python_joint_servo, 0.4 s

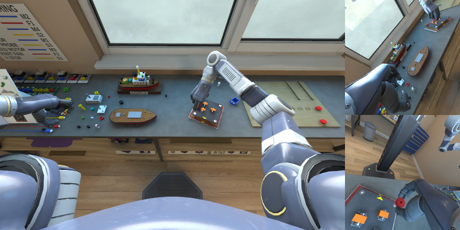R joints 23 70 -70 50 95 -109 -116, 497 -143 102, 0 0 -100, -82 57 0, 23, tips 15 27 125, 23 65 125, 6 64 126, -10 43 56, -22 42 51. L joints 102 64 -59 106 92 -94 -31, 344 423 231, 0 -1 -100, -88 48 0, 21, tips 17 -22 107, 17 -72 108, 6 -43 74, -10 -40 66, -21 -39 60. Torso joints 565. Base. Head 0 57. Camera 102 6 632, 54 0 -84, 0 -100 0
right.servo_j([0.397, 1.213, -1.223, 0.876, 1.651, -1.911, -2.021])
right.gripper.move(0.023)
right.move_thumb(0.015, 0.027, 0.125)
right.move_index(0.023, 0.065, 0.125)
right.move_middle(0.006, 0.064, 0.126)
right.move_ring(-0.010, 0.043, 0.056)
right.move_little(-0.022, 0.042, 0.051)
left.servo_j([1.784, 1.115, -1.029, 1.859, 1.599, -1.636, -0.536])
left.gripper.move(0.021)
left.move_thumb(0.017, -0.022, 0.107)
left.move_index(0.017, -0.072, 0.108)
left.move_middle(0.006, -0.043, 0.074)
left.move_ring(-0.010, -0.040, 0.066)
left.move_little(-0.021, -0.039, 0.060)
torso.move(0.565)
base.move(0.000, 0.000, 0.000)
head.move(0.000, 1.000)

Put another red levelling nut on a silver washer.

right.servo_j([0.397, 1.213, -1.223, 0.875, 1.651, -1.911, -2.023])
right.gripper.move(0.008)
right.move_thumb(0.016, 0.038, 0.122)
right.move_index(0.023, 0.059, 0.123)
right.move_middle(0.006, 0.057, 0.123)
left.servo_j([1.783, 1.115, -1.029, 1.860, 1.598, -1.636, -0.535])
left.move_middle(0.006, -0.043, 0.075)
left.move_ring(-0.010, -0.041, 0.067)
left.move_little(-0.021, -0.038, 0.059)
base.move(-0.002, 0.014, 0.000)
